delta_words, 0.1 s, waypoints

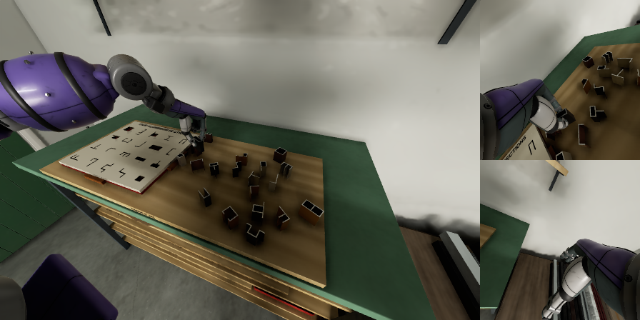R 422 27 -7, 0 100 0, 67 0 74, 96, tips 15 -12 123, 21 106 124, 4 106 125, -13 107 122. L -130 271 415, 2 100 1, -70 2 -72, 1, tips 16 -35 125, 16 -58 126, 7 -44 67, -11 -42 59. Base. Head 27 40. Camera 392, 0 64 77, 100 0 0

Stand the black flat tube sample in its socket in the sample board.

R right 0 L left 100 away 8 ccw 12 close 1t501492498i501508498m500500500r500500500 E498495
